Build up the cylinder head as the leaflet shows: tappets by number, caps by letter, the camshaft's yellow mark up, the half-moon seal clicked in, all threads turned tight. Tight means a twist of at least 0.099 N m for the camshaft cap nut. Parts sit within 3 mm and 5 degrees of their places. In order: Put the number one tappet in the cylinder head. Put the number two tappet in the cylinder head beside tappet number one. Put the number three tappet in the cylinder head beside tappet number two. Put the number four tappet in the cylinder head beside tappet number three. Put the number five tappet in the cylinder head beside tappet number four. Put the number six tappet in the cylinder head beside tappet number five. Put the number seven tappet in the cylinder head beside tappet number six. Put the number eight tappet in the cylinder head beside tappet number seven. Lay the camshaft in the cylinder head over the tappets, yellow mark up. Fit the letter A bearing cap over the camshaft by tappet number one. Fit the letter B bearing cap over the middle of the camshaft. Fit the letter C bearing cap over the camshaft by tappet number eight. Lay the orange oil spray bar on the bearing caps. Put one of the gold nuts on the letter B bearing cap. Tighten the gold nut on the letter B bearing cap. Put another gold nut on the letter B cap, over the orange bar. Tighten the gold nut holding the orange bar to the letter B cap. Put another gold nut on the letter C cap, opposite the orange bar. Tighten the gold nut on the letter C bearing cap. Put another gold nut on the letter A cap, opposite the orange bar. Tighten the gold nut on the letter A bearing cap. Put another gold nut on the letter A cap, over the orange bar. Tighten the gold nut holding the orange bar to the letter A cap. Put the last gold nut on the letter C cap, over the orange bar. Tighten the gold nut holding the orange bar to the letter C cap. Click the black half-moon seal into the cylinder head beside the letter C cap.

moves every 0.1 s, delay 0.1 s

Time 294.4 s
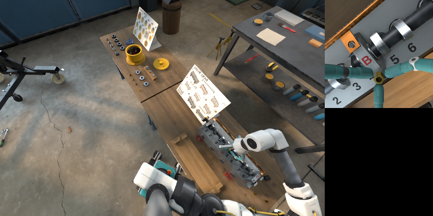C563 R605707277500600500450500413020t500484667i515508667m486508668e637656197

R498499499500423499500e499497496
R499499499500423499500
R499498500500424500500
R499498500500424500500
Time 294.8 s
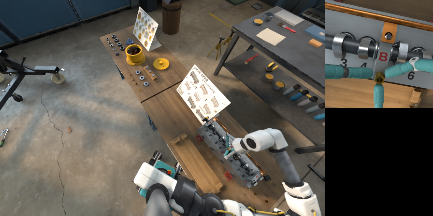C563 R605708277500600500533500406020t500484667i515508667m486508668e637656198

R499499500500424500500
R498499500500424500500
R498499499500424500500
R498498499500424500500
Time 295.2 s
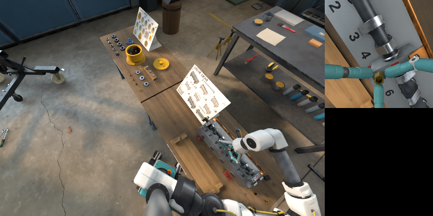C563 R605708277500600500593500462020t500484667i515508667m486508668e637656198

R498499500500423500500
R498499500500423500500e500498494
R499499500500427500500
R499498500500448500500
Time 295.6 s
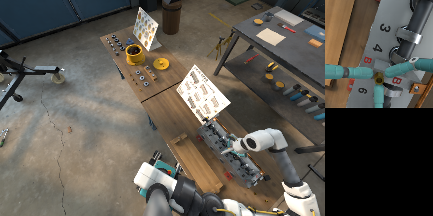C563 R605708277500600500589500546020t500484667i515508667m486508668e637657198

R499498499500471500500
hold
hold
R498499500
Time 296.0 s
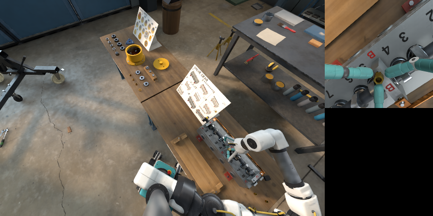C563 R605707277500600500560500580020t500484667i515508667m486508668e637656197

hold
R498499500500503500500t500504500i496498500m504498500
R498500500500508500500
R499500500500523500500t500504500i496498500m504498500
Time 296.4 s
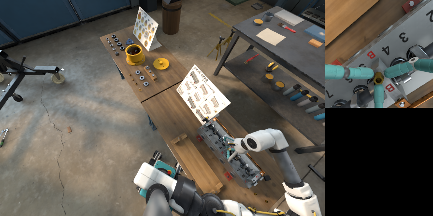C563 R605708277500600500560500580016t500486667i513507667m488507668e637656198

R499500500500544500500t500504500i496498500m501500500
R499499500500561500500t500500501i496498500
R498499500500571499500t500501499i499499499m502498499
R498499500500575500500t500504497i496498497m505496497
